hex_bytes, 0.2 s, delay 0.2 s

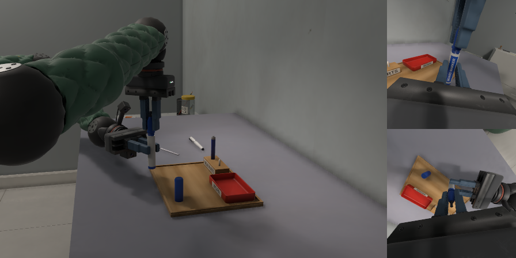R -101 239 924, 0 100 -2, -92 1 39, 16. L -104 299 926, 71 0 -71, -71 0 -71, 18. Camera 411, 0 26 97, 100 -1 0

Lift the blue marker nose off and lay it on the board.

8007F5725800800800FFF800800800800800800FFF
